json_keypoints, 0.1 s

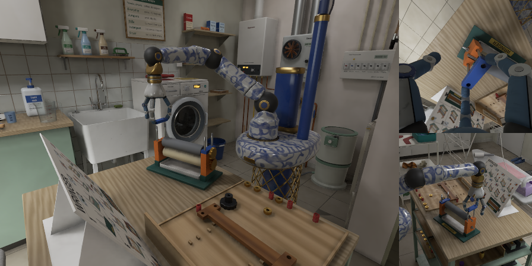R 515 -262 223, 1 0 -100, -22 97 0, 83, tips 0 -56 146, 42 22 147, -40 23 147. Base. Camera 1005 517 444, -66 -69 -30, -72 69 1
{"arm": {"points": [513.9, -261.3, 343.2, 526.2, -312.1, 223.5, 503.0, -211.3, 223.0], "thumb": [0.0, -55.6, 146.4], "index": [41.5, 22.2, 147.0], "middle": [-40.3, 23.2, 147.0]}, "base": [0.0, 0.0, 0.000]}

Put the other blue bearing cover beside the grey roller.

{"arm": {"points": [514.8, -257.5, 339.9, 524.0, -303.6, 221.1, 504.9, -217.5, 218.9], "thumb": [0.0, -55.4, 146.2], "index": [16.2, 20.1, 142.1], "middle": [-15.3, 20.9, 142.0]}, "base": [0.0, 0.1, 0.000]}
